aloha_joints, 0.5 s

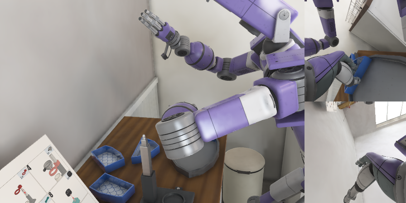R joints 76 47 -29 116 17 10 -47, 563 -124 1293, 75 12 65, -30 93 19, 96, tips 15 -12 123, 21 106 124, 4 106 125, -13 107 122. L joints 109 38 -108 123 84 -21 -46, 352 -69 842, 25 -37 -90, 46 86 -22, 16, tips 15 -31 125, 21 -63 125, 4 -62 125, -13 -63 121. Torso joints 381. Base. Camera 206 916 1417, 29 -87 -39, -96 -28 -8
[1.906, 0.659, -1.877, 2.139, 1.467, -0.370, -0.797, 0.17, 0.015, -0.031, 0.125, 0.021, -0.063, 0.125, 0.004, -0.062, 0.125, -0.013, -0.063, 0.121, 1.328, 0.818, -0.500, 2.019, 0.299, 0.166, -0.827, 1.00, 0.015, -0.012, 0.123, 0.021, 0.106, 0.124, 0.004, 0.106, 0.125, -0.013, 0.107, 0.122, 0.381, 0.000, 0.000, 0.000]

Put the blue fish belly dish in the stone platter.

[1.907, 0.659, -1.877, 2.139, 1.467, -0.370, -0.796, 0.17, 0.015, -0.032, 0.125, 0.022, -0.063, 0.125, 0.005, -0.063, 0.125, -0.013, -0.062, 0.121, 1.237, 0.739, -0.582, 1.988, 0.908, -0.157, -0.961, 1.00, 0.015, -0.012, 0.123, 0.021, 0.106, 0.124, 0.004, 0.106, 0.125, -0.013, 0.107, 0.122, 0.381, 0.000, 0.000, 0.000]
